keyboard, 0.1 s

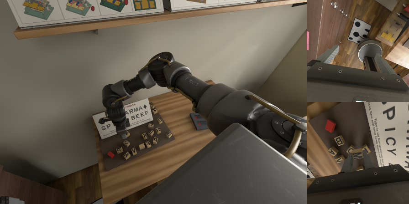R -166 660 368, 0 100 -1, -30 1 95, 29. L -483 540 9, 0 100 0, 82 0 57, 110. Base. Head -35 47. Camera 743, 0 73 68, 100 0 0

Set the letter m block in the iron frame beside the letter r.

R> d25 w11 x8
